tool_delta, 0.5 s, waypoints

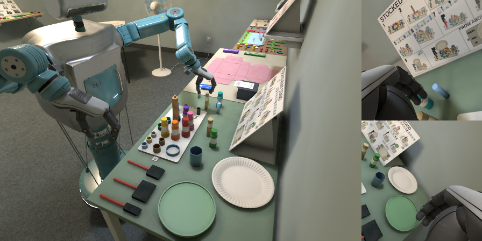R -211 346 398, 0 100 0, 100 0 -7, 41, tips 15 19 124, 21 75 126, 4 75 125. L 121 523 936, 0 100 1, -100 0 -9, 44, tips 15 -17 125, 22 -76 125, 4 -76 126. Base. Camera 1419, -1 61 79, 100 1 0

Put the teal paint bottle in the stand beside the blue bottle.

R500500499500500500501t500500500m500500500 L457403510501501537500t500499500i500500500m500500500 B500500500
